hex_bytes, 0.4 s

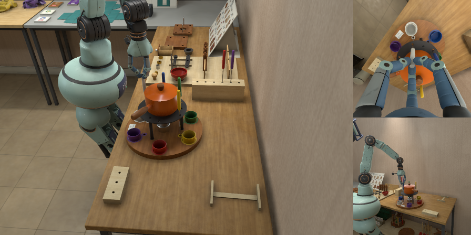R -154 621 1075, 0 100 -6, 99 1 17, 6, tips 0 -11 147, 10 6 146, -10 5 147. Base. Camera 882, -2 62 79, 100 3 0

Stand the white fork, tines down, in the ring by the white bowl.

80980085F800800800DE98008507BC7A37D27A18587D27A0800800800
